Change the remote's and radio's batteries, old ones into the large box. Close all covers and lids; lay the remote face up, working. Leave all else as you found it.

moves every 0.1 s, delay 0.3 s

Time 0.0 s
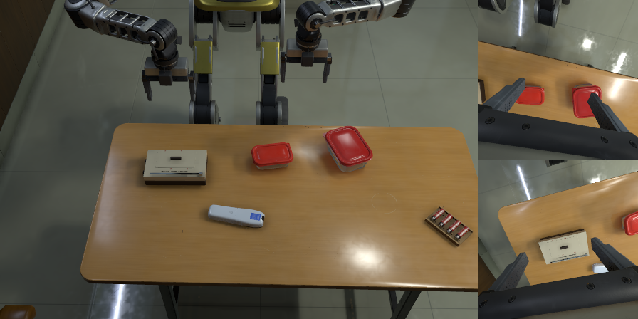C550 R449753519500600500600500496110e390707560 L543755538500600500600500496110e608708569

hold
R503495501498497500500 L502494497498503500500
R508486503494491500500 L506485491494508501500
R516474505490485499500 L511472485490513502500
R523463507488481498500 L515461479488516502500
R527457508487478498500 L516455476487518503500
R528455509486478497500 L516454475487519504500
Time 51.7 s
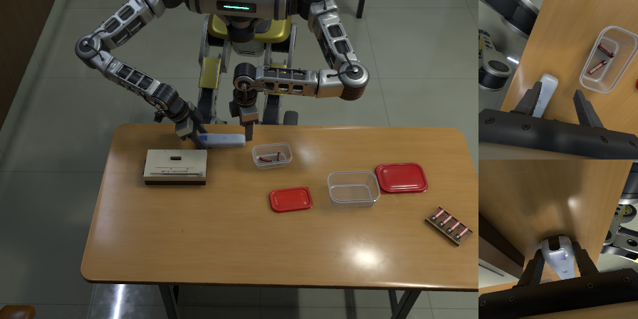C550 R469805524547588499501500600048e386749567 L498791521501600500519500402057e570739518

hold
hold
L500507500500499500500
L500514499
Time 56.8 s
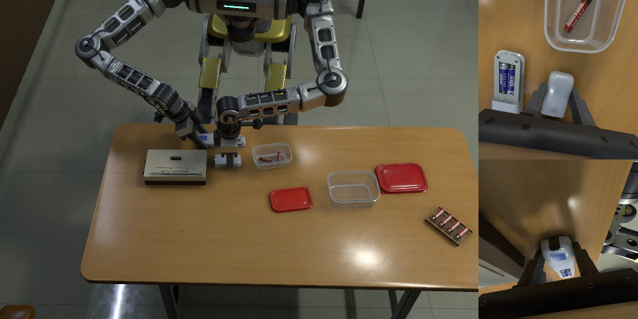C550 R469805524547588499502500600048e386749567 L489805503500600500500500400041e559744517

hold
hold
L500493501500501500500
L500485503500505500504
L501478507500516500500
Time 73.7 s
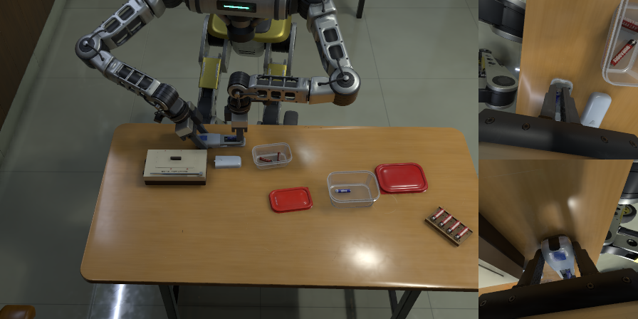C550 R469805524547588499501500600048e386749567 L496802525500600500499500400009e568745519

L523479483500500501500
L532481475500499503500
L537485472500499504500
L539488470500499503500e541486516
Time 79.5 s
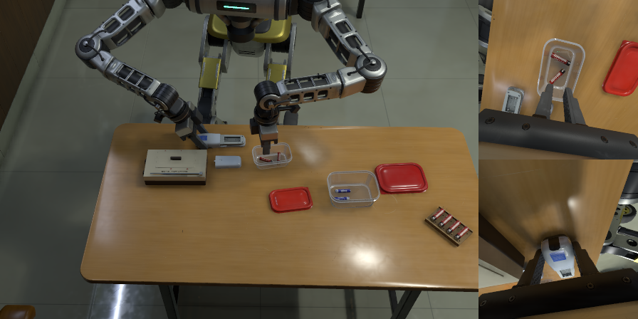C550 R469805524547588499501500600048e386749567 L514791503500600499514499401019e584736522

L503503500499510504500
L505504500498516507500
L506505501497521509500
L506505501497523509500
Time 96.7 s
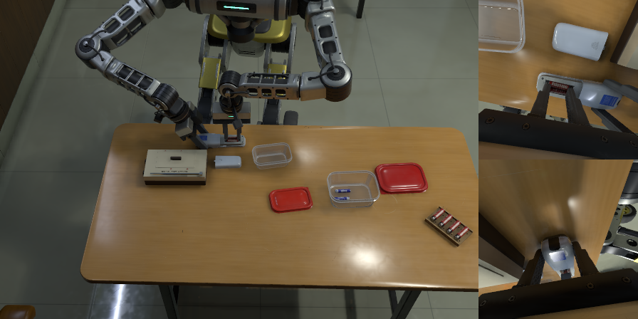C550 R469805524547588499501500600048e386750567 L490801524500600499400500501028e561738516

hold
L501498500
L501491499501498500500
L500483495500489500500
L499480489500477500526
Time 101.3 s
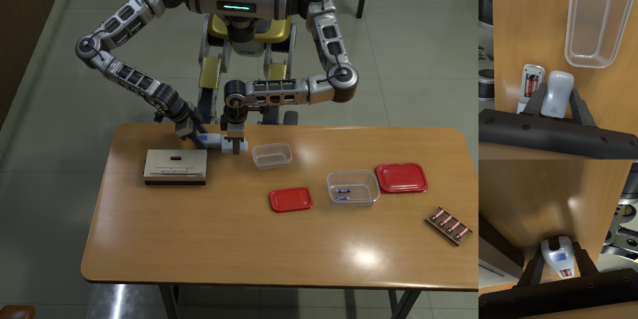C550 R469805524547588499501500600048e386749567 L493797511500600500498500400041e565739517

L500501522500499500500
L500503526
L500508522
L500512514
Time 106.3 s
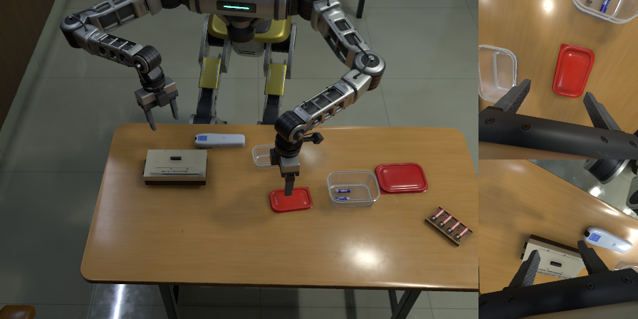C550 R438779521509599485587499550066e377734573 L529791472499600501512501401093e582732521

R490493501505515501500
hold
hold
R500500500500500500500
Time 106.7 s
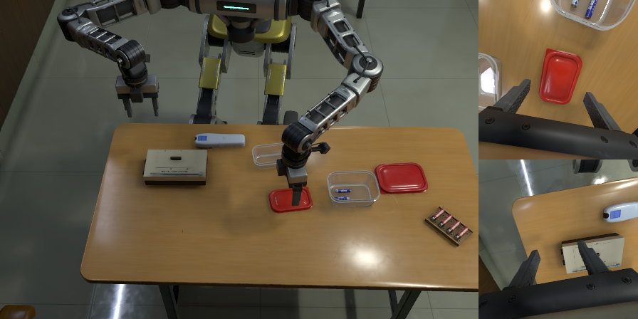C550 R425770521500600499600500501066e376728573 L532794468500600500513500401093e581733520

L500501500
L500506500
L500512500500500501500
L500518499
L501522499
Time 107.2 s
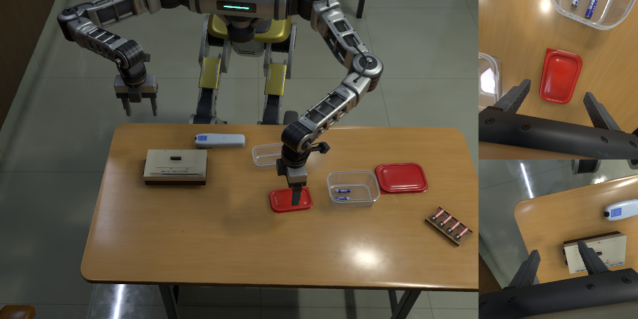C550 R425770521500600500600500499066e376728573 L532794468500600500513500401093e581734521

L501521500
L501516500
L500510500
L500505500
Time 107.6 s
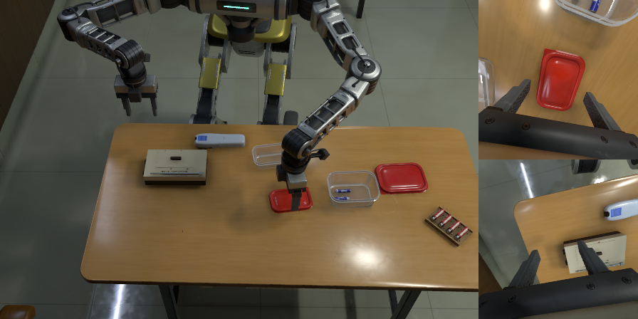C550 R425770521500600500600500499066e376728573 L532801468500600500513500401093e580737521

L500502500
hold
L500500500500500500460
L500500500500500500460
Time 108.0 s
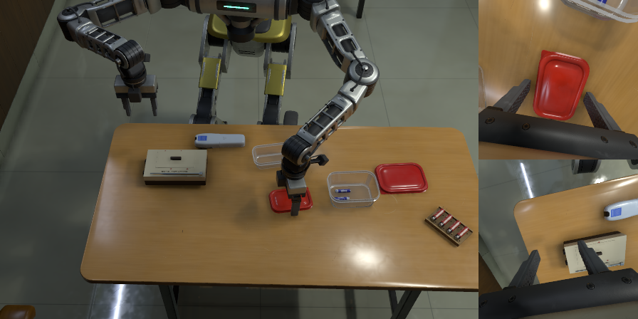C550 R425770521500600500600500499066e376728573 L532806468500600500513500401093e580739521

L500500500500500500460
L500500500500500500490
L500500500500500500490
L500500500500500500490
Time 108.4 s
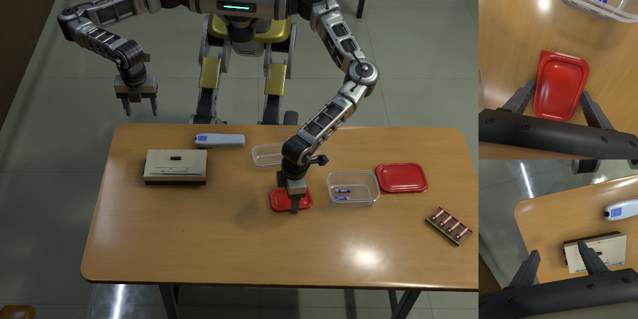C550 R425770521500600500600500499066e376728573 L532806468500600500513500401078e580739521

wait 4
L499496500
L499490500
L496479502
L493472504500499500500
L491473504
L492480504
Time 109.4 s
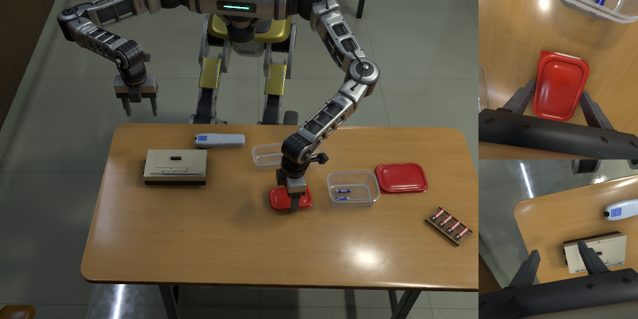C550 R425770521500600500600500499066e376728573 L532803468500600500513500401078e580738521

L495489503
hold
hold
L498499508e504497501
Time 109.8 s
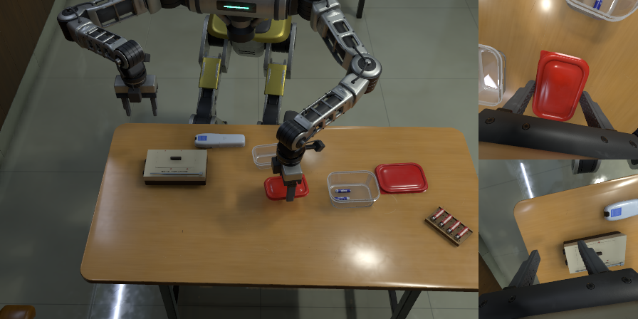C550 R425770521500600500600500499066e376728573 L528793470500600500514500401078e580734520

L495498519e509496503
L493496530
L491496539
L490496543
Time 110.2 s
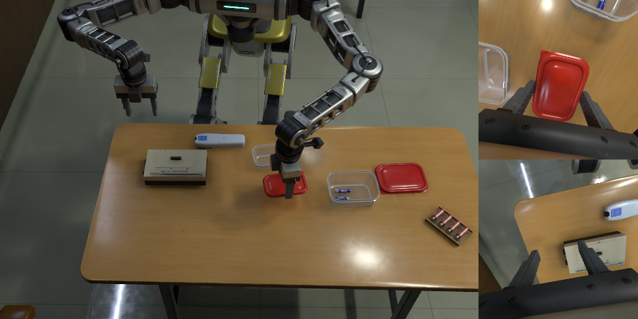C550 R425770521500600500600500499066e376728573 L527792474500600500514500401078e582733521

L490497543
L491502542
L491507538
L494512527
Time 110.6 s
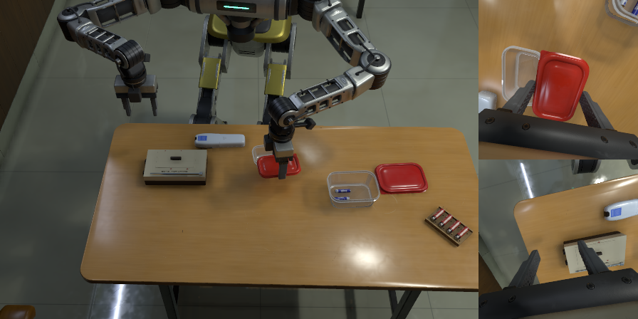C550 R425770521500600500600500499066e376728573 L524791489500600499514499401078e587733523

L496514515
L498513506500500500500
L499510502e500501500
L500509500
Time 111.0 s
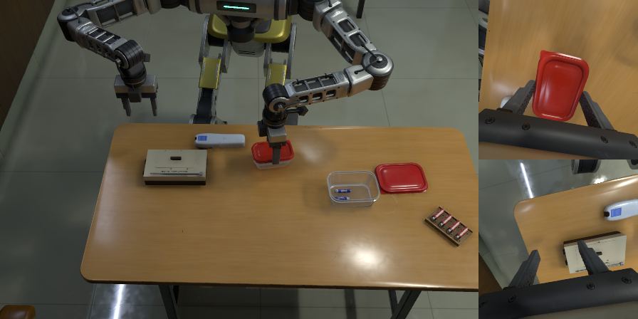C550 R425770521500600500600500499066e376728573 L520795504500600500514500401078e589736525

L500508499
L501509500
L501511500
hold
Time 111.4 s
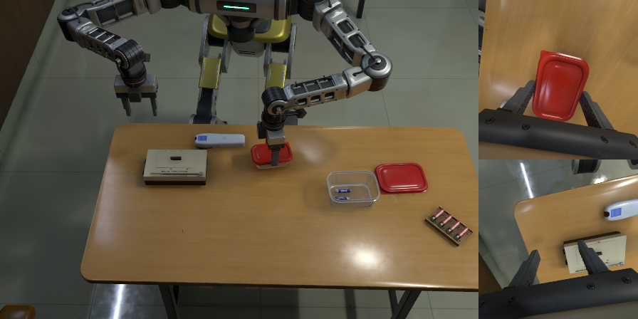C550 R425770521500600500600500499066e376728573 L520798504500600500514500401078e589737525

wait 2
L501508500
R500500499 L501506500500500500516
L501503500
L500499499
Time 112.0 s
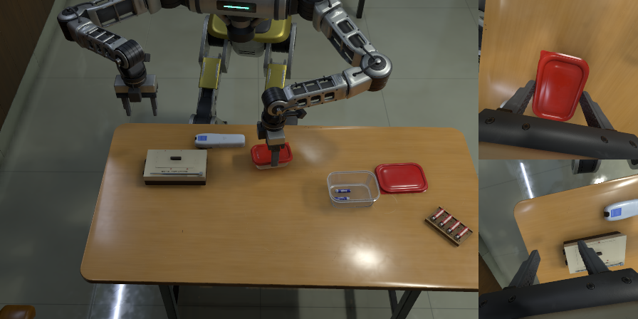C550 R425770521500600500600500499066e376728573 L520798504500600500514500401078e589737525

L500495499
L501494499
L505487498500498500500
L511482495500495501491
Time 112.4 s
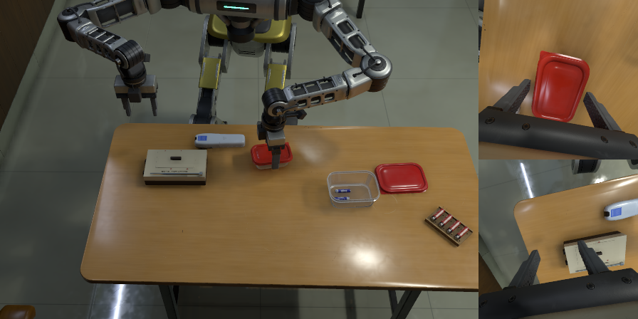C550 R425770521500600500600500499066e376728573 L520798504500600500514500401094e589737525

L524483487499487504500
L537487480498479507500
L544490476497474508500
L546492474496472508500
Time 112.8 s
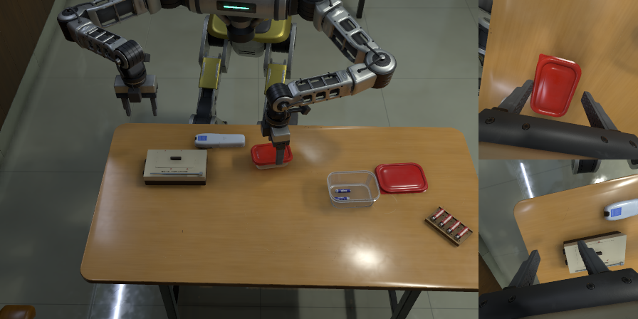C550 R425770521500600500600500499066e377728573 L526792501497600499524500403085e594734528

L547494474495472508500
L548495474495474507500
L549496473495476505500e520492525
L549496473494476505500e516491522
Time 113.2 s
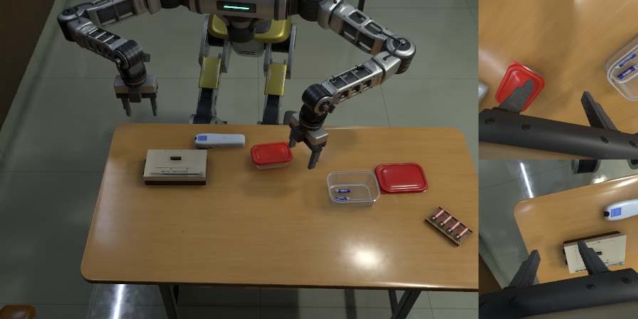C550 R425770521500600500600500499066e377728573 L543788492488599492556500417085e606732538

L549496473493476504500
L550498473493477504500
L550498473493477503500
L551498473493477502500
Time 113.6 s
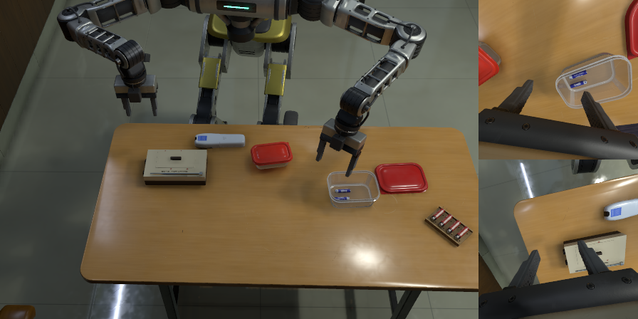C550 R425770521500600500600500499066e376728573 L567786479485596476585500448085e616729551

L551500473492477502500
L551501473492476501500
L552501474492475500500
L552502474492475500500
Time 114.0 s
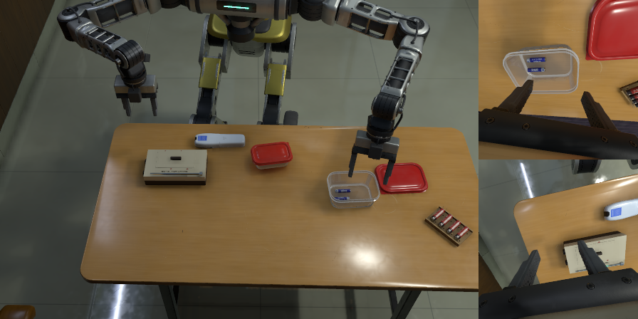C550 R425770521500600500600500499066e376728573 L590785467492592462598500480085e619728555

L552504474491474499500
L552507474491473498500e492505486
L552509475491471496500e488505480
L550510476490470495500
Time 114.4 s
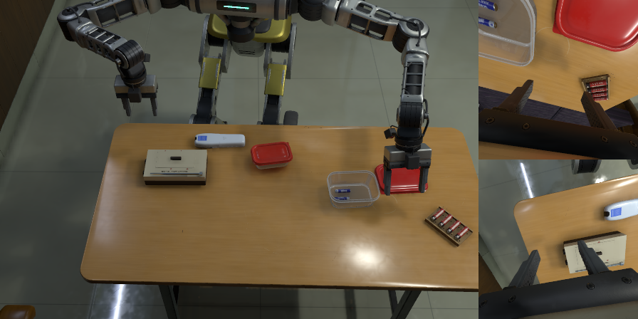C550 R425770521500600500600500499066e376728573 L613786456509587451598500519085e618730554

L540509481492474495500
L528508488494480496500
L514504493496489497500
hold
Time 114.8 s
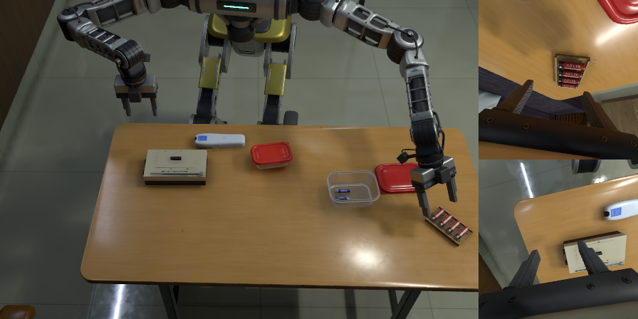C550 R425770521500600500600500499066e376728573 L635791446535579450582500557085e611733545

hold
hold
hold
hold
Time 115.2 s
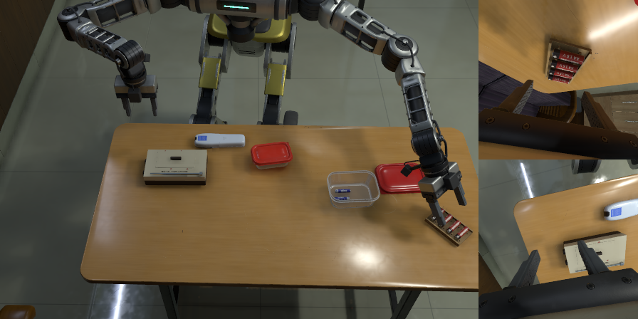C550 R425770521500600500600500499066e376728573 L638791444542576451576500565085e609735542

L501506499
L502513499501501500500
L503520499
L503522499500501500500
L501521499
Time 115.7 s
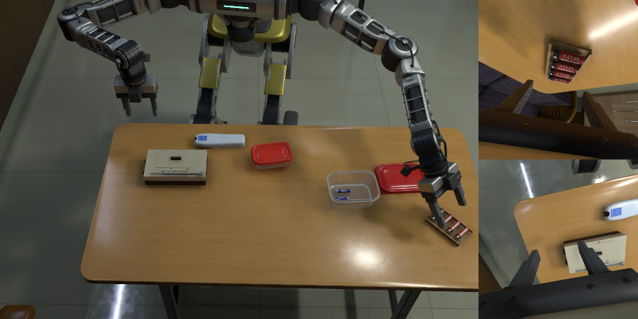C550 R425770521500600500600500499066e376728573 L638792444542576451576500565085e609735542

L500516500
L500510500
L501506500
hold
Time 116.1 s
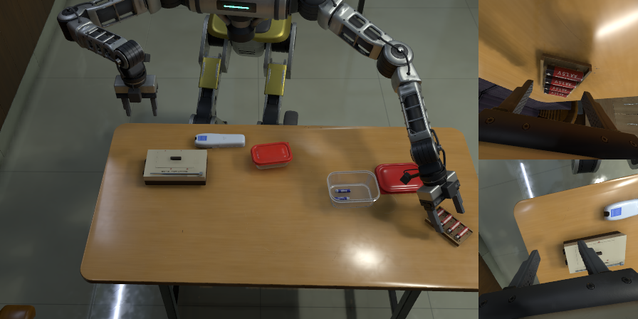C550 R425770521500600500600500499066e376728573 L639801444541577451577500564085e606739539

hold
L500500500500500500478
hold
hold
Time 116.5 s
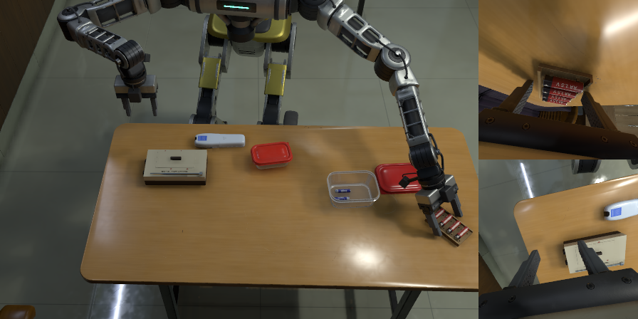C550 R425770521500600500600500499066e376728573 L639805444541577451577500564085e605741539

hold
L500500500500500500496
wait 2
L500496500
L498491500
L492484502500504500500
L482480504500510500500
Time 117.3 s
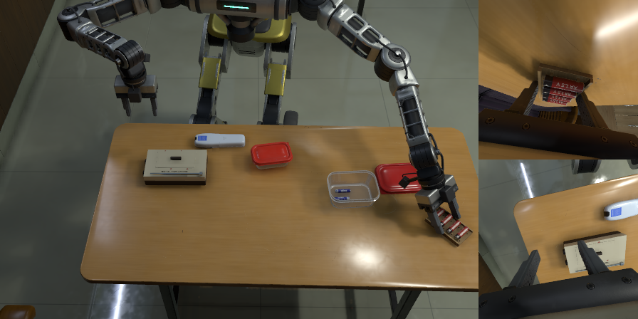C550 R425770521500600500600500499066e376728573 L639804444541577451577500564066e605741539

L467477508500520500500
L452477511500530501500
L445479514500534501500
L442481515500534500500
